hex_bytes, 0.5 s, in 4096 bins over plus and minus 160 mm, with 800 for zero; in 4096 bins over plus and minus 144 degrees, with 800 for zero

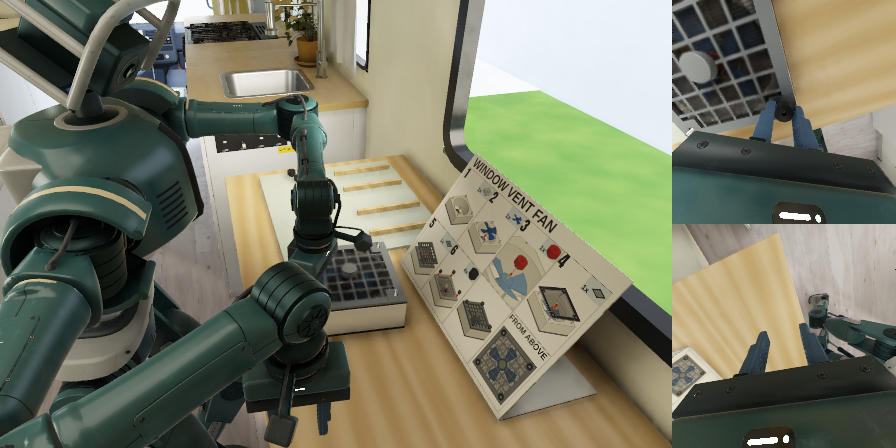R -43 515 323, 0 100 2, -99 0 -15, 43. L -37 589 630, -1 100 0, -35 0 -94, 24. Base. Camera 1543, 0 56 83, 100 0 0

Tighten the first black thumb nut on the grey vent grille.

8008008008008008009D07FF7FB8077FE801A89A47800800800
